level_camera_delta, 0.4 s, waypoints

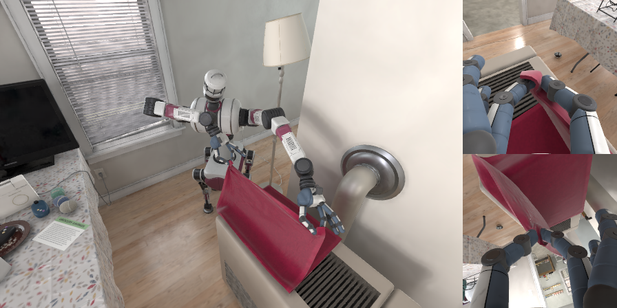R -29 637 847, 42 80 -42, 89 -28 35, 0, tips 0 -10 143, 23 78 145, 0 5 147, -23 78 145. L 277 650 454, 1 45 -89, -100 0 -1, 0, tips 0 9 144, 23 -77 145, 0 -4 147, -23 -78 145. Camera 1615, -2 57 82, 100 3 0

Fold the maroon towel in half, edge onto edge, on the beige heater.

R496494498500500500500t500527484i500500500m500456464r500500500 L498494498500500500500t500471482i500500500m500544464r500500500
